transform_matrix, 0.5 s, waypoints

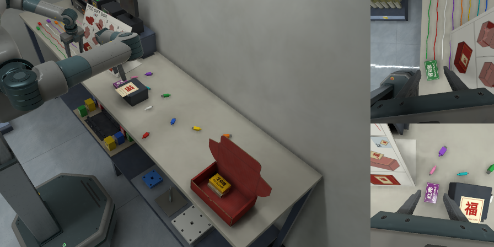R 590 127 915, 17 0 -98, 0 -100 0, 74. L 491 459 917, -3 17 -98, 98 18 0, 75. Base. Camera -30 -1162 1988, 45 52 -73, 77 -64 1
right matrix: 0.985 0.000 0.174 0.590 0.000 -1.000 -0.001 0.127 0.174 0.001 -0.985 0.915; gripper: 0.074
left matrix: -0.179 0.983 -0.031 0.491 0.968 0.182 0.175 0.459 0.178 0.002 -0.984 0.917; gripper: 0.075
base: 0.000 0.000 0.000

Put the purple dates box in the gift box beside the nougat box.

right matrix: 0.985 -0.018 0.173 0.589 -0.017 -1.000 -0.005 0.125 0.173 0.002 -0.985 0.859; gripper: 0.070
left matrix: -0.180 0.983 -0.031 0.490 0.968 0.182 0.175 0.452 0.178 0.002 -0.984 0.873; gripper: 0.070
